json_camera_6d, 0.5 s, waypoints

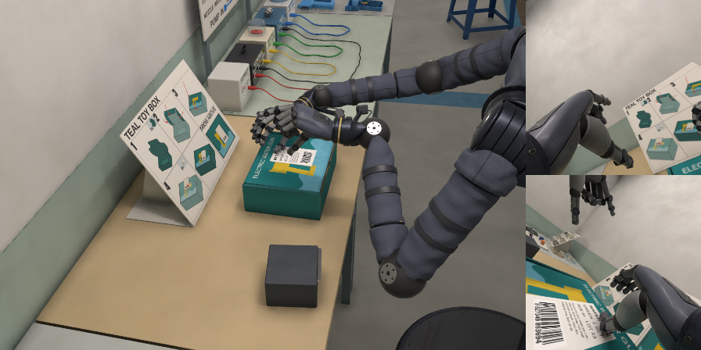R 17 -81 1536, -52 86 2, -55 -32 -78, 52, tips 18 15 121, 21 82 125, 4 83 125, -13 83 121, -28 85 109. L 32 -98 1319, -77 38 51, 60 71 38, 72, tips 15 12 123, 15 -106 124, 6 -44 74, -10 -40 66, -21 -39 59. Base. Camera 966, -6 -80 -59
{"right": {"position": [0.017, -0.081, 1.536], "rotation": [0.660, 0.410, -0.629, -0.545, -0.315, -0.777], "gripper": 0.052, "thumb": [0.018, 0.015, 0.121], "index": [0.021, 0.082, 0.125], "middle": [0.004, 0.083, 0.125], "ring": [-0.013, 0.083, 0.121], "little": [-0.028, 0.085, 0.109]}, "left": {"position": [0.032, -0.098, 1.319], "rotation": [0.219, -0.595, 0.773, 0.597, 0.708, 0.377], "gripper": 0.072, "thumb": [0.015, 0.012, 0.123], "index": [0.015, -0.106, 0.124], "middle": [0.006, -0.044, 0.074], "ring": [-0.010, -0.040, 0.066], "little": [-0.021, -0.039, 0.059]}, "base": [0.000, 0.000, 0.000]}

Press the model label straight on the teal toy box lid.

{"right": {"position": [0.067, -0.084, 1.550], "rotation": [0.660, 0.415, -0.627, -0.543, -0.314, -0.779], "gripper": 0.067, "thumb": [0.008, 0.001, 0.120], "index": [0.021, 0.082, 0.125], "middle": [0.004, 0.083, 0.125], "ring": [-0.013, 0.083, 0.121], "little": [-0.028, 0.084, 0.109]}, "left": {"position": [0.031, -0.098, 1.321], "rotation": [0.219, -0.595, 0.774, 0.597, 0.709, 0.375], "gripper": 0.071, "thumb": [0.015, 0.012, 0.123], "index": [0.015, -0.105, 0.124], "middle": [0.006, -0.044, 0.074], "ring": [-0.010, -0.040, 0.065], "little": [-0.021, -0.040, 0.059]}, "base": [0.000, 0.000, 0.000]}
